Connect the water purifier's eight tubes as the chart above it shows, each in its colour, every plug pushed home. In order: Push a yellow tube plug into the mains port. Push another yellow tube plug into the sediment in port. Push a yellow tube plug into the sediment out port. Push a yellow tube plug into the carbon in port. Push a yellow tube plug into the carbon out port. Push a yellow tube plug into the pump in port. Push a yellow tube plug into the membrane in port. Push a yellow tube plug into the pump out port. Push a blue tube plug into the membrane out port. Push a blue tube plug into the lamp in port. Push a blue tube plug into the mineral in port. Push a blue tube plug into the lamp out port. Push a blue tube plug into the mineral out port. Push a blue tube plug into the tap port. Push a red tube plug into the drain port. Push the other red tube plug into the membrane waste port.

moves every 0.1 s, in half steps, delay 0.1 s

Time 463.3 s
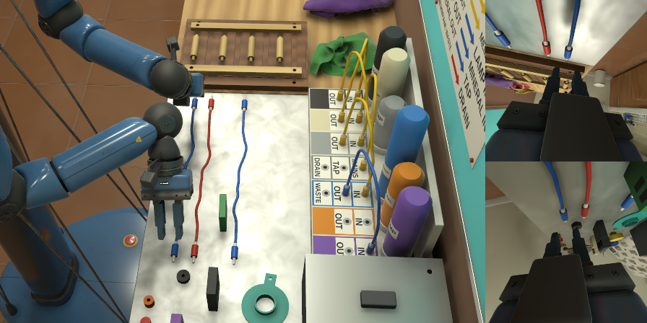C553 R460766406502578437600495498024e390720402 L465766508510578562401505509024e396719520

R505542497497504507500 L506542498504494507500
R503538498499504506500 L503538498502494506500
R502530499 L502530499
R498520501 L500520500
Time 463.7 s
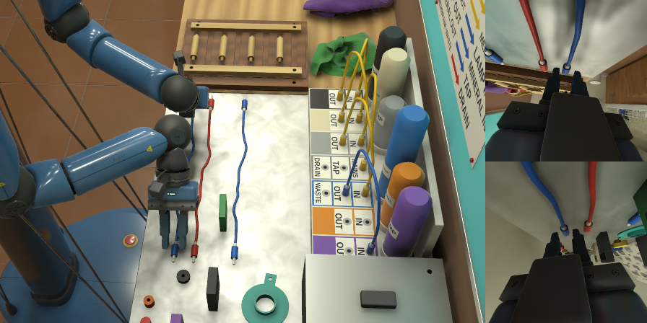C553 R461775405497577436600499495024e393720404 L466775508503577564400500505024e399720517

R497510499500500500500 L497510499500500500500
hold
R500500500
R500500500500500500476 L498502501500500500476
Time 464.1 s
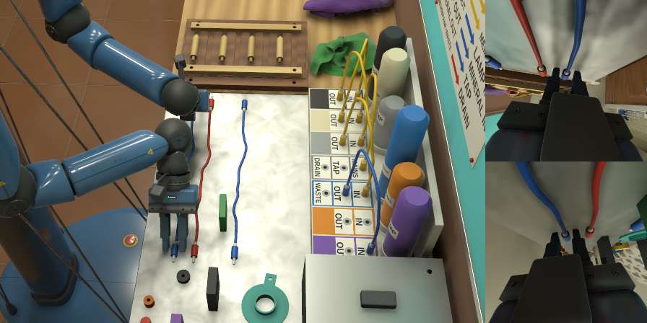C553 R461777405497577436600499495024e393720404 L466777508504577564400500505024e400720517

hold
hold
hold
hold
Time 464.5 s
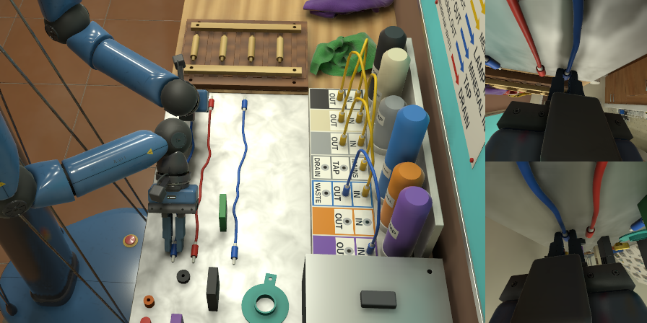C553 R460777405497577436600499495012e393720404 L465777507504577564400500505012e400720517

L503502501
hold
hold
R501482502506506494500 L503484501492496496500
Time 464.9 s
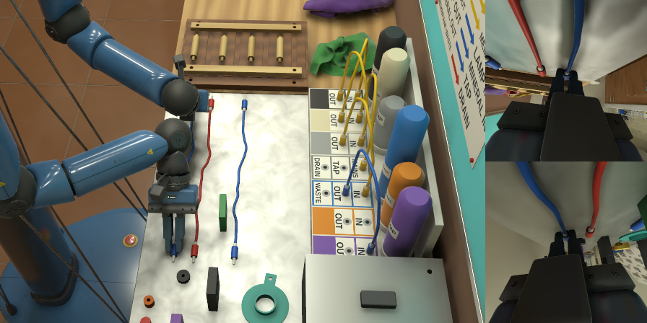C553 R460777405497577436600499495011e393720404 L465777507503577564400500505012e400720517

R504464502513512487500 L508464497486490490500
R508454502520520480500 L514454493477482484500
R512450504526526474500 L523450487470478479500
R520450506529528471500 L536450479467476479500
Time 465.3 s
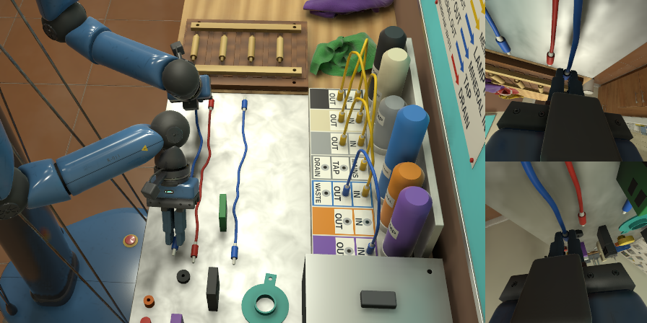C553 R462769406500584446598488483011e390720403 L468769506505585553401510494012e398720518

R529452505528530470500 L550454467466476477500
R537454502530530469500 L564460451465474475500
R543456500530530469500 L574462437463474476500
R548460500528528470500 L580466428466476477500
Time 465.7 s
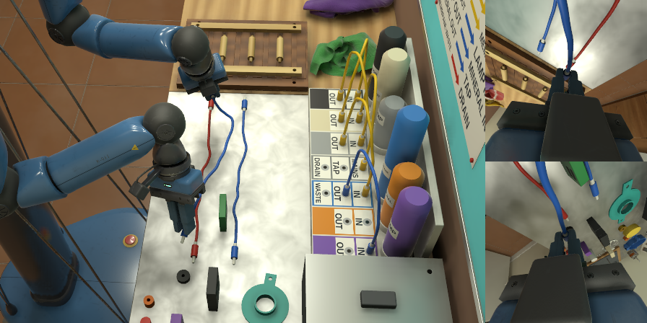C553 R469758407511593465586473457011e388720403 L480759498513594530407522471012e401720515

R549462499529526471500 L582470420467478479500
R546466496527526472500 L580474414468480480500
R546468496524524475500 L579476410471480481500
R547472495522522476500 L577478409474480482500
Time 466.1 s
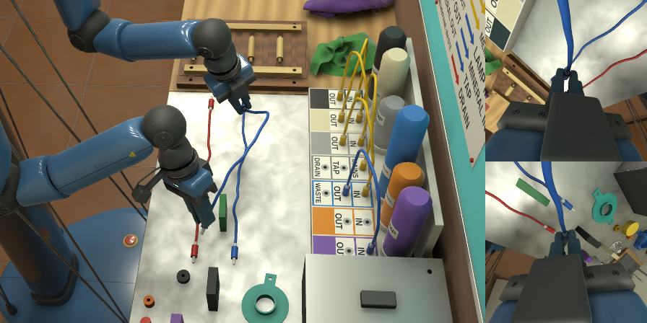C553 R479750406526595482568468434011e389720405 L498753479525596510418526449012e414719509

R546474494521522477500 L577482409474482482500
R545476492521520477500 L574484408474484482500
R545476492521520477500 L574486408475484483500
R545478492522520479500 L573488407475484483500
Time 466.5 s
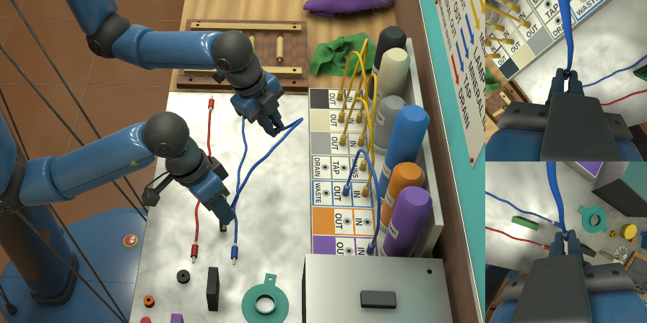C553 R490744405541591492550470419011e391720406 L515749459537593495430525433012e426717502

R547480491522520479500 L574488406476482482500
R548480490521520477500 L574490408476482482500
R550482489521522477500 L574492408474482482500
R552484488522522476500 L577494409471482481500
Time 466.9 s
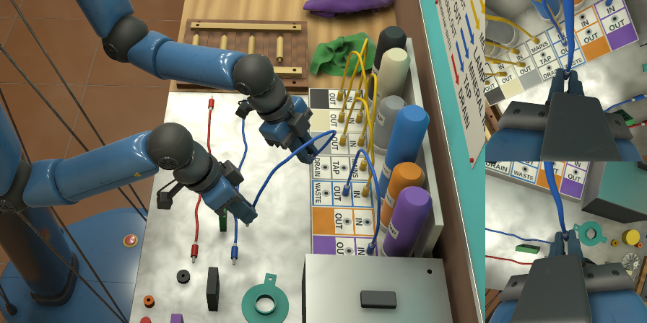C553 R501740402555584499532478408011e394720407 L532746438550585485443519420012e436711492

R554486488524524475500 L577496413470480479500
R556492490526524474500 L573498428471480478500
R551496490524524475500 L566502444472480480500
R541498493517520479500 L549504465477484484500
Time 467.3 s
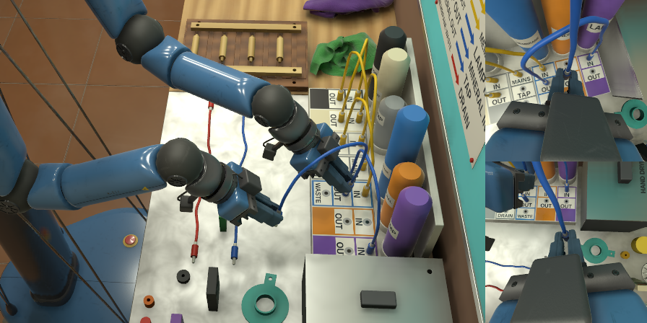C553 R513737400570572502511492401011e396720407 L549745421565572476459507409012e446704483

R528500499513514484500 L529504486485490488500
R513500501 L512504497491496494500
hold
R500500500500500500500
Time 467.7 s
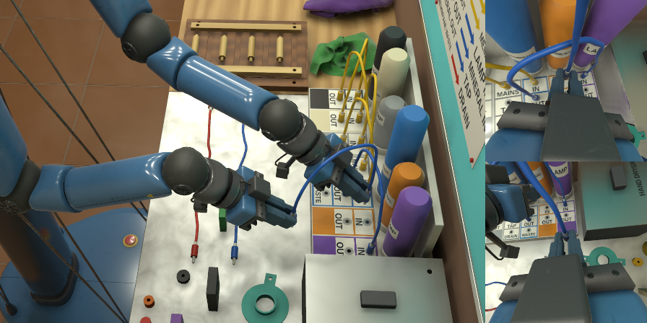C553 R518737399576565501502500400011e397720406 L555746417572564473465499406012e449701480

L498500501
L500502500
R499510498e498510501 L500512500e500510500
R498526501e498528501 L500526500e500528500
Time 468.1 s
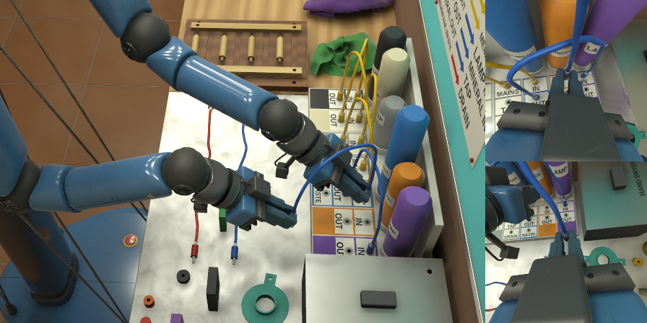C553 R518738399576565501501500400011e397720406 L555747417572564473465500406012e449701480

R498538501e498540501 L500538500e500540500
R500540500e500542500 L500540500e500542500
R500536500e500540500 L500536500e498540501
R500522500e500526500 L500522500e498528501
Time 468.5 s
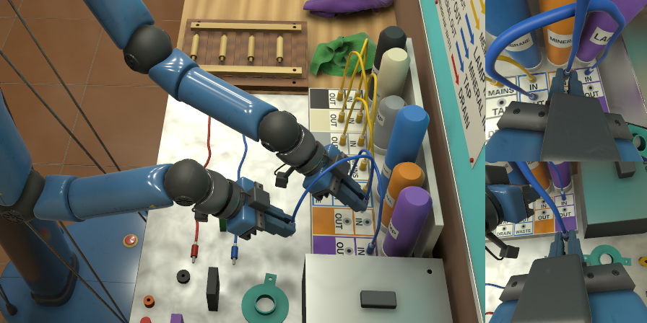C553 R518747399576565501501500400011e396728406 L555755417572564473465500406012e449708480

hold
hold
L498500501
hold
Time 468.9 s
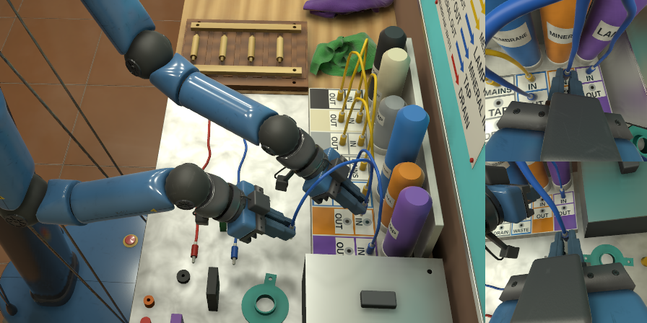C553 R518748399576565501501500400011e397731406 L555757417572564473465500406012e449712480

hold
L510508501
L519516500
L517518501
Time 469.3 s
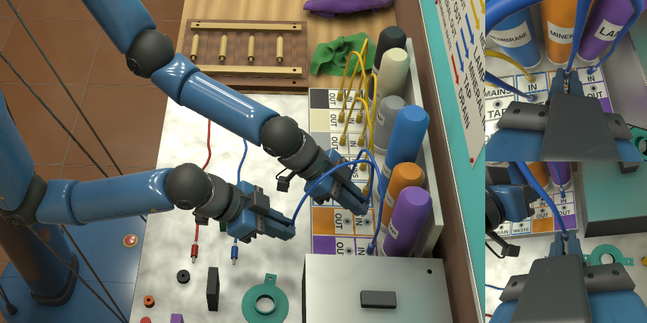C553 R518748399576565501501500400011e397731406 L557758417572564473465500406012e450711480

L512516500
L504516499502498499500
L502512499
L500512500
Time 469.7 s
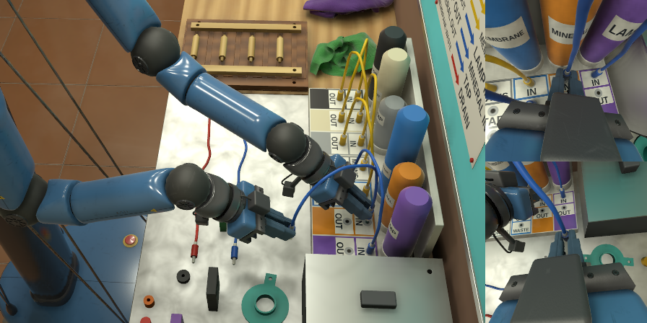C553 R518748399576565501501500400011e397731406 L559762417572564474466500406012e453708478

L498514501
L498514501501500502500
L497516502
L497516502501500504500
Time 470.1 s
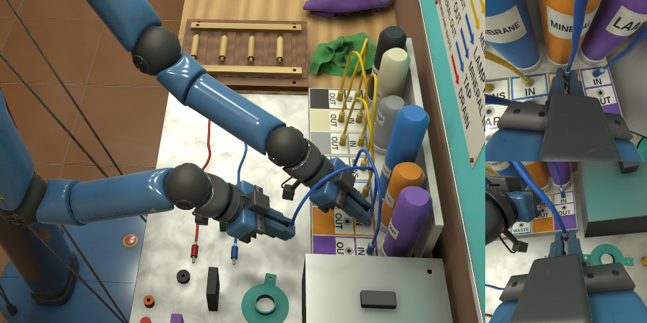C553 R518748399576565501501500400011e397731406 L559764417572564474466501406012e454707478

hold
hold
L497512502502500503500
hold
hold
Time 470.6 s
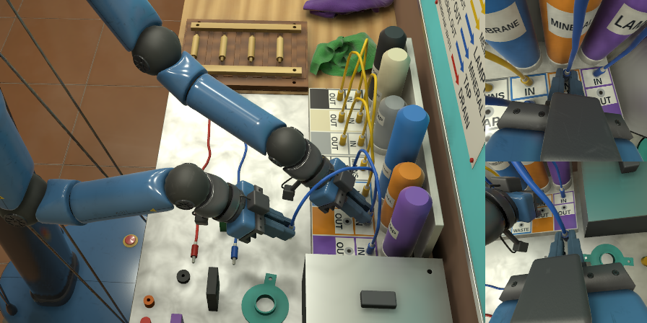C553 R518748399576565501501500400011e397731406 L559765417572564474466500406012e454706478

L495520503
L495528503502500506500
L493536504504500509500
L492546505
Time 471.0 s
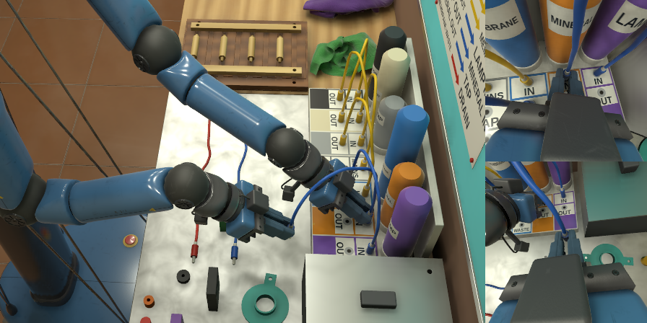C553 R518748399576565501502500400011e397731406 L559765417572564474466500406012e455706477

L492552505505500511500
L491556508506500513500
L491550508
L493546507
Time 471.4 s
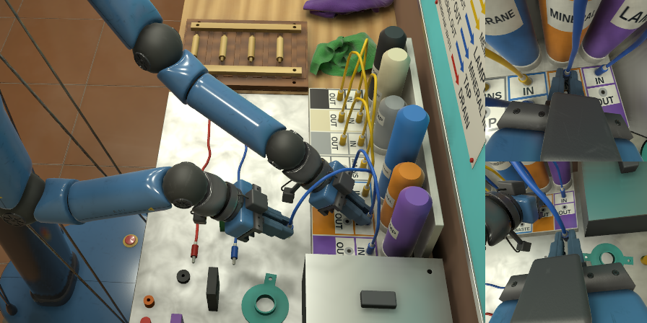C553 R517748399576564501502500400011e397731407 L559767417572564474466500406012e456704476

L496524505503500508500
L498500501500500500500
L500496500
L500494500
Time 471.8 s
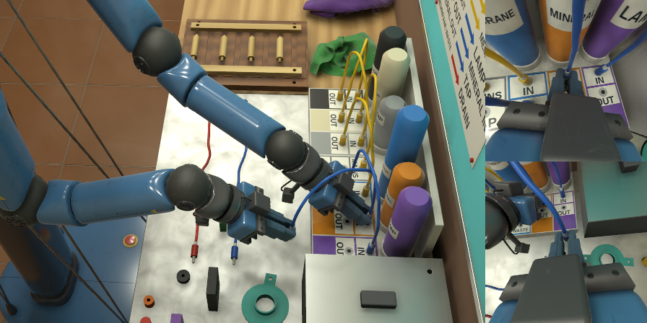C553 R519749399576565501502500400011e397731406 L559767417572564474466501406012e454707478

hold
hold
hold
hold
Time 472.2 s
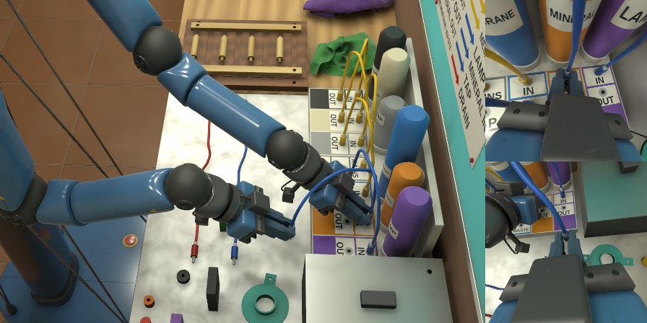C553 R518748399576565501501500400011e397731406 L559767417572564474466500406012e454706477

hold
L498498501499500498507
L498500501500500500512
hold
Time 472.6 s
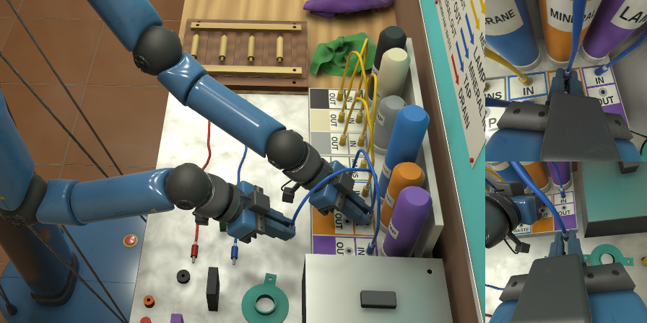C553 R518748399576565501501500400011e397731406 L559767417572564474466500406012e455706477

hold
hold
hold
hold
L497500502
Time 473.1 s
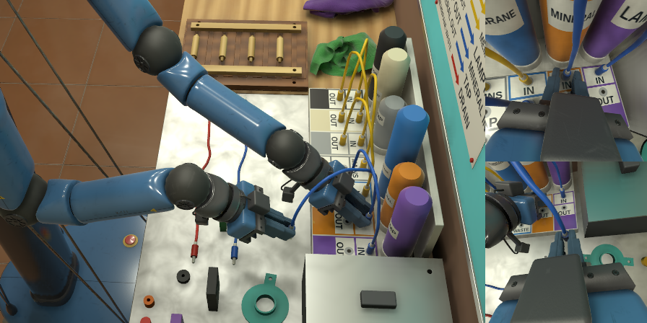C553 R518748399576565501502500400011e397731406 L559767417572564474466500406024e454706477

R506502501 L480492506500498500500
R516502499500502500500 L458482513
R540506500499506498500 L439474528500498500500
R566514502499510498500 L429466542500496500500
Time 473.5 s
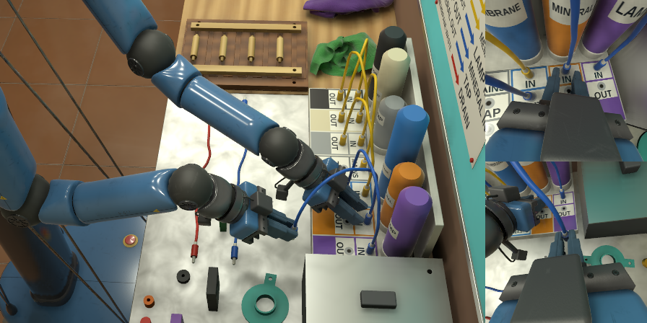C553 R520749399576565501501500400011e398731406 L554765419572564475466500406024e449712481

R576518503500510500500 L427460546
R572520503500508500500 L426458544500498500500
R560520504500508500500 L427456534500496500500
R547518505500508500500 L432456523
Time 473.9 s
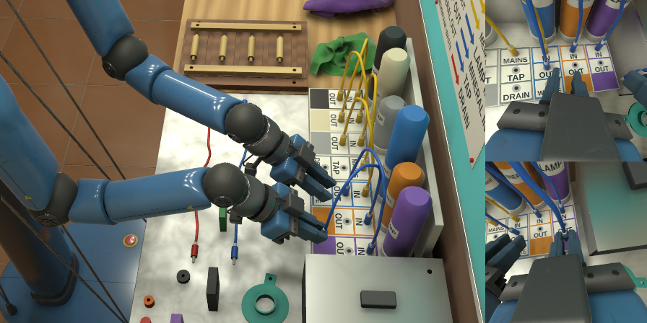C553 R535753399576565495494500400011e412730406 L538756428573564476468500405024e432723492

R532514505502506499500 L448466512
R522512505501506497500 L467478505
R511508502 L486490500500498500500
hold
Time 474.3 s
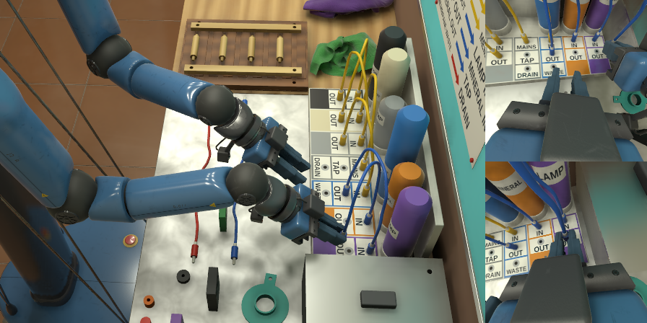C553 R544757400576564491488500401011e419728406 L526749432573564477469500405024e424727496

hold
L500500500
R500500500
R509508499
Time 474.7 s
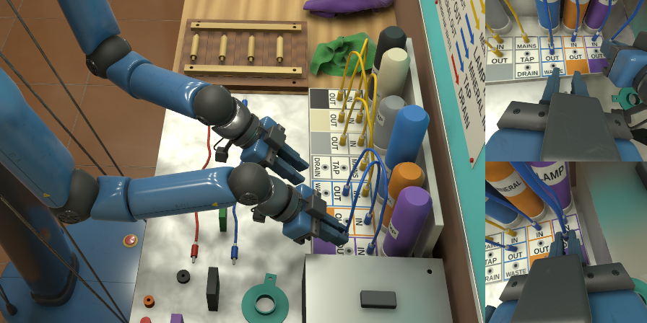C553 R544757400576564491488500401011e420728406 L526749431573564477470500405024e424727496

R519514500499500503500
R517518501
R510518501
R504516499
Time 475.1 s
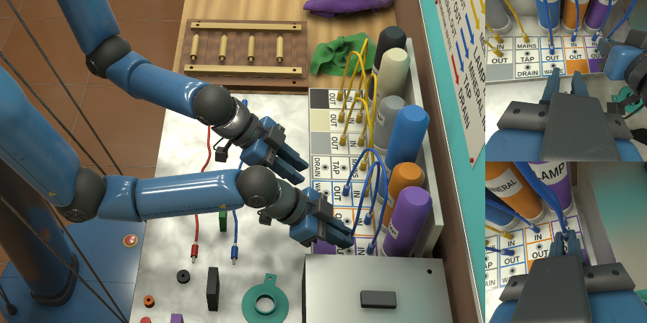C553 R547760400576565491488500401011e423727406 L526749432573564477470500405024e424727496

R500514500
R497512499
R498514501
R500514500501500502500
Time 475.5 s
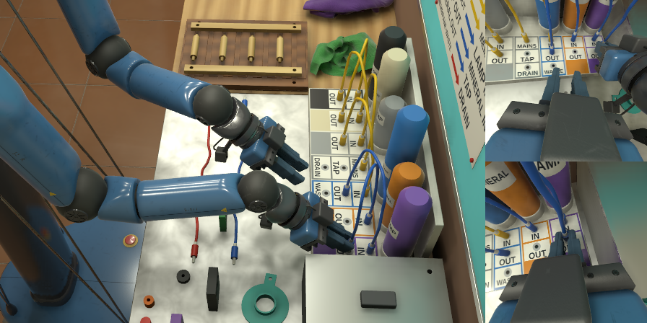C553 R548764400576565491488500401011e423727406 L526749431573564477470500405024e424727496

R497516499501500504500
hold
hold
R496522501502500506500
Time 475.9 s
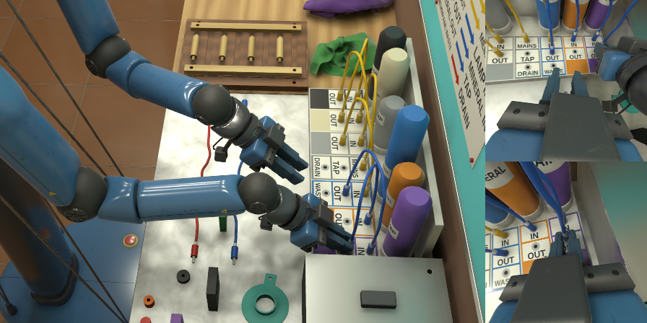C553 R548764400576565491488500401011e424727406 L526748432573564477470500405024e424727496

R494532499500500507500
R494534499501500509500
R493544500500500512500
R492550498
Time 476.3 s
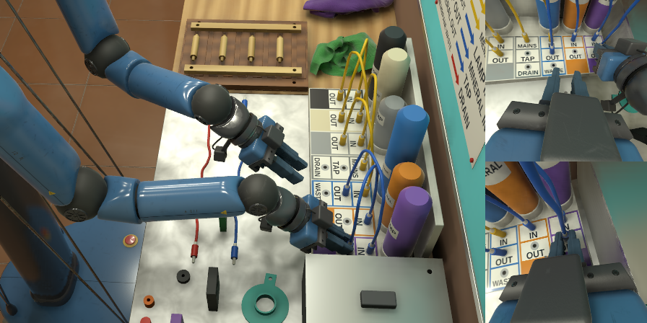C553 R548766400576565491488500401011e424727406 L525748432573564477470500405024e424727496

R492552498502500513500
R490548499
R490544499
R494522499501500509500
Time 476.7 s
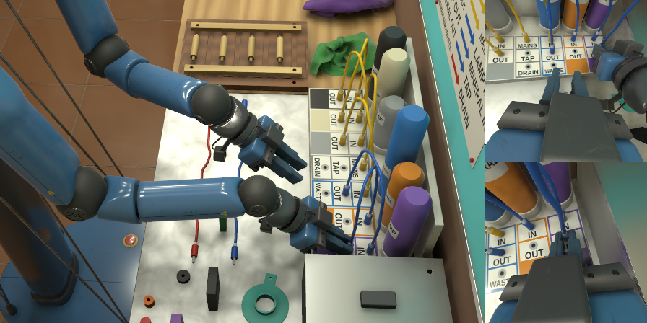C553 R548767400576564491488500401011e424727406 L525748432573564477470500405024e424727496

R500500500501500502500 L506502498
R500494500500500500500
hold
hold
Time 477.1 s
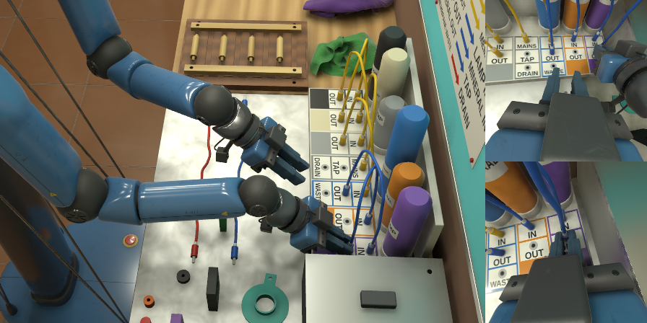C553 R548767400576565491488500401011e423727406 L526749432573565478470500405024e424727496

hold
R500496500499500498508
R500498500500500500513
hold
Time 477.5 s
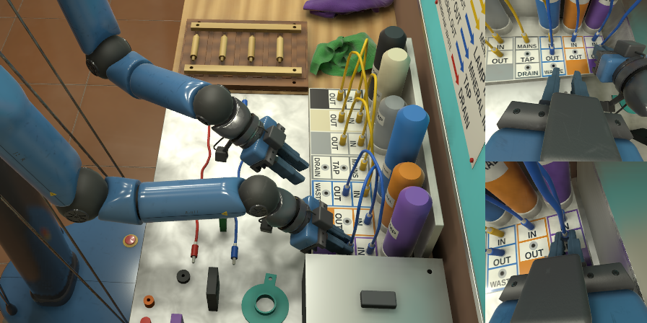C553 R548767400575565491488500401011e423727406 L526748432573564477470500405024e424727496

R498500501
hold
R496500501 L498500504501502502500
R484494501 L489500527509508506500
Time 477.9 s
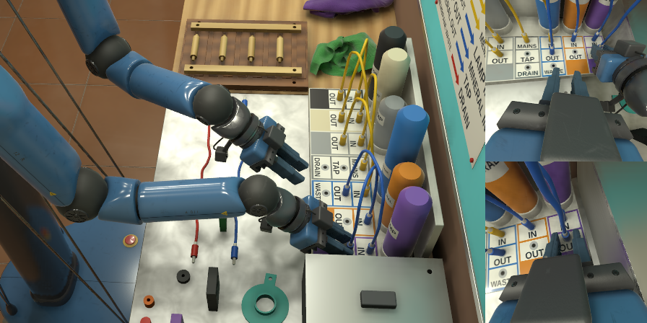C553 R548767400576565491488500401024e423727406 L526748432573565477470500405024e424727496

R468488502498498501500 L477500553518514512500
R454480504490486511500 L467502577526520518500
R447476504481472522500 L462502592533524521500
R446478502477464527500 L459506598535526525500
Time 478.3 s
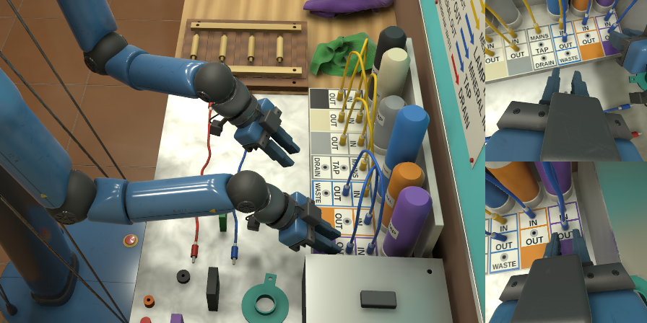C553 R540763401572569493496494400024e418729406 L520749445563575480458511410024e422728501

R445482500475462531500 L461508597536526526500
R445482503474462534500 L462510595538526525500
R443484504474460534500 L463510593538526525500
R440488503473460532500 L464512591538526525500
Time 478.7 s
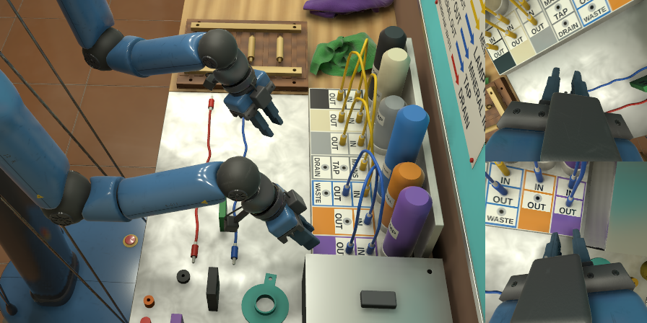C553 R527759401556583497527478406024e417729406 L511750466544589492437524426024e420729505

R440490503473460532500 L464512588538526525500
R438494505476460533500 L467514581536526526500
R437498506476462533500 L469516577538526525500
R436502504473462532500 L473518572539528522500
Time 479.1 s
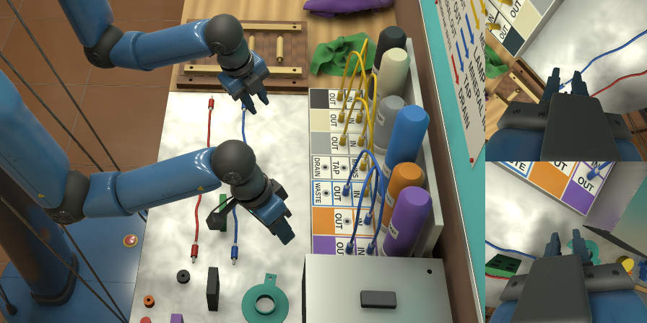C553 R514757402536593494560472425024e417729406 L504753485527596510419528449024e421729507

R438504505473460532500 L475520564538528521500
R440508503474460534500 L478522558536528519500
R443512504474460534500 L481522551536528519500
R448516505473462532500 L484522541536528519500
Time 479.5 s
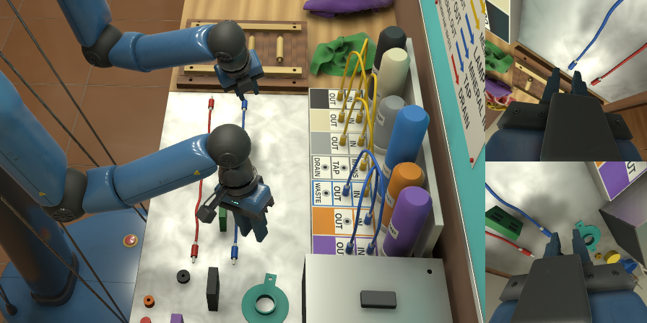C553 R500759403516597482585477452024e416729408 L499758499516593533406525476024e419729508

R454520504475462531500 L489524534538528521500
R467522500477464527500 L492524524536526522500
R478522500479466523500 L495520515533522521500
R487520502483474518500 L497516507525516517500
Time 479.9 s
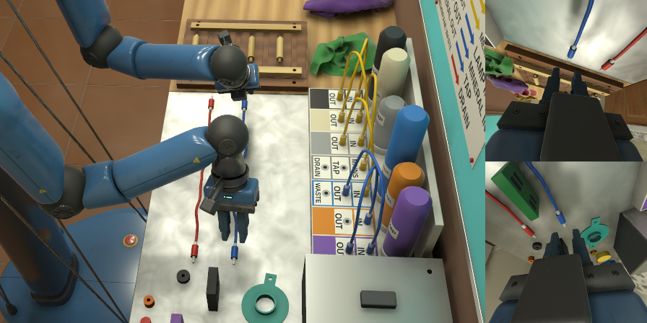C553 R491763404502594467598491482024e414729409 L496763506511583555401512502024e418730507

R494514502489482512500 L499512503518510512500
R500506500494490506500 L501506502509506506500
hold
hold
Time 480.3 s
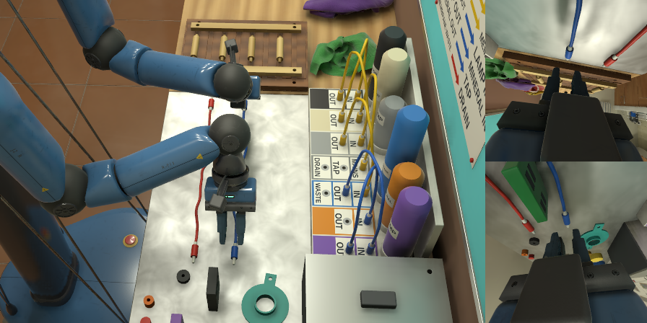C553 R490766404499591460600499495024e415729410 L496766506509577563401503510024e420729506

R498500501
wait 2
R503520501498500501500 L501518497501498502500
R506540501 L501538497502494503500
R506544501499500503500 L502542499502494503500
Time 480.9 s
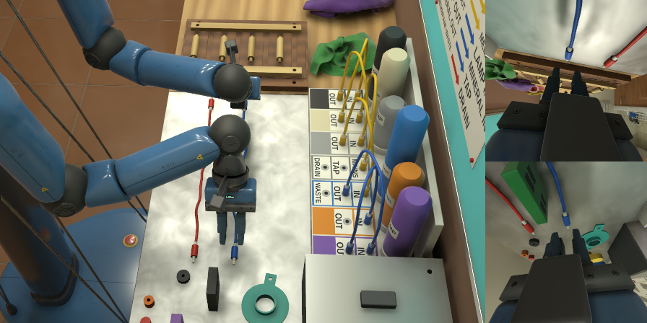C553 R490768404499591459600499495024e415729410 L496767506508577563400503509024e421729505

R503538501 L502536499501494504500
R502530499 L499530498
R500520500 L499522498
R498510501 L500510500
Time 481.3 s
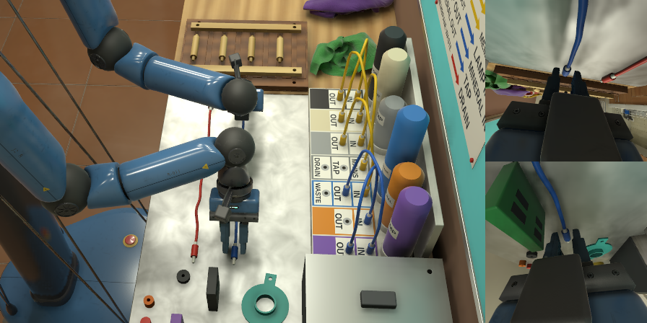C553 R491776404498591459600500495024e415729410 L496776506503577564400500505024e423728504

L500502500
hold
R500502500500500500476 L500502500500500500476
hold
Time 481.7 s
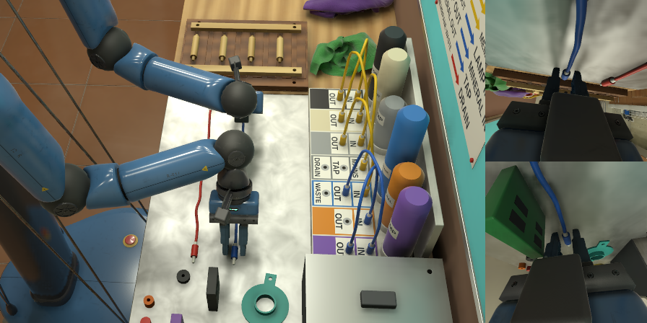C553 R491777404498591459600500495024e415729410 L496777506503576564400500505024e423728504

hold
hold
hold
hold
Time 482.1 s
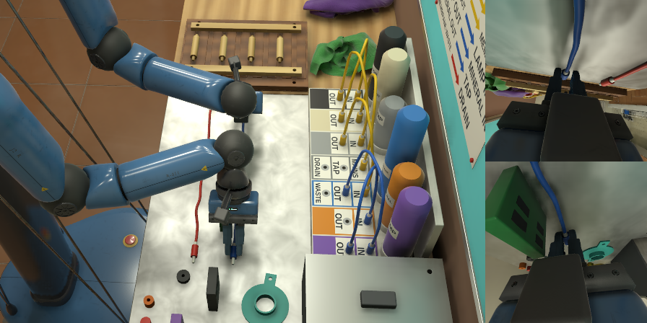C553 R491777404498591459600500495012e415729410 L496777506503576564400500505013e423728504

hold
hold
R504482499 L503484501492496496500
R506464501502502499500 L504466499486490490500
